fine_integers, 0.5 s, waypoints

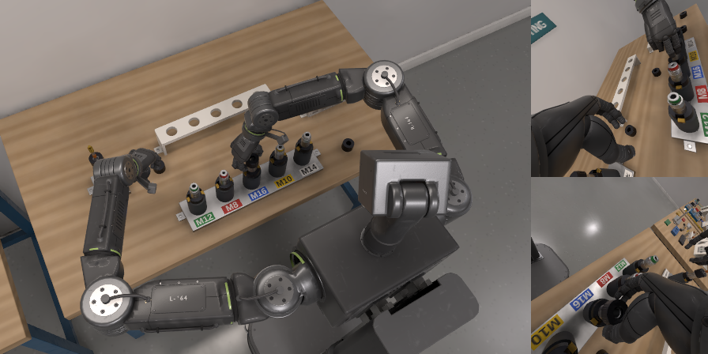R 463 49 153, 5 -30 -95, -14 94 -31, 43, tips 12 12 105, 20 67 106, 5 67 106, -8 34 55, -18 33 50. L 524 314 202, 0 0 -100, -70 71 0, 35, tips 12 -16 105, 20 -62 105, 6 -63 105, -8 -34 56, -18 -33 50. Base. Camera -79 367 1284, 38 -26 -89, -48 -87 5
46277,4927,15287,-2243,30698,-4829,4285,1243,1153,10454,1968,6699,10553,518,6699,10552,-796,3363,5529,-1759,3271,4975,52418,31415,20193,11970,-29041,-45,3463,1228,-1552,10483,1989,-6245,10500,583,-6306,10528,-806,-3373,5552,-1832,-3292,4959,0,0,0

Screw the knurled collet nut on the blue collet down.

46064,4820,15289,-18590,22761,-3396,4286,1237,1161,10455,1967,6710,10555,517,6703,10549,-796,3365,5496,-1764,3289,4926,52410,31418,20198,11968,-29039,-42,3439,1240,-1558,10485,1987,-6251,10498,580,-6312,10525,-811,-3376,5498,-1733,-3331,4923,10,2,1
